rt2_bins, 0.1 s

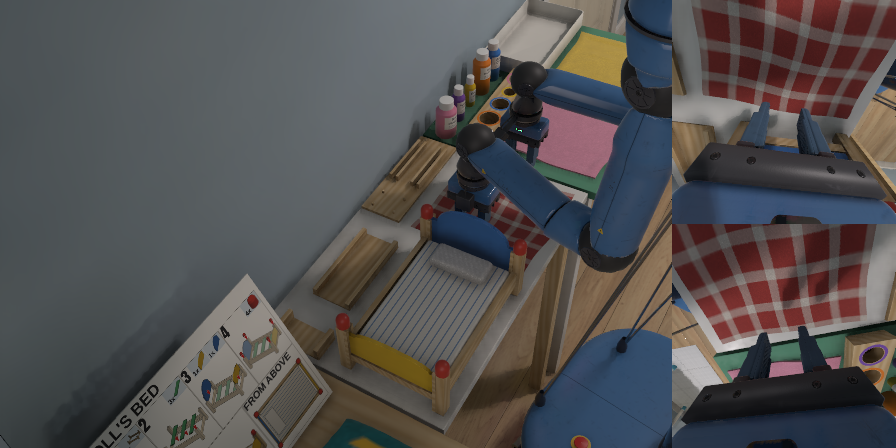R 451 -61 68, 0 0 -100, 99 15 0, 40. L 418 165 68, 0 0 -100, -99 -15 0, 40. Base. Camera -254 1136 1312, 52 -46 -72, -72 -68 -9

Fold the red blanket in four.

0 128 129 124 128 128 128 147 129 128 124 128 128 128 146 128 128 128
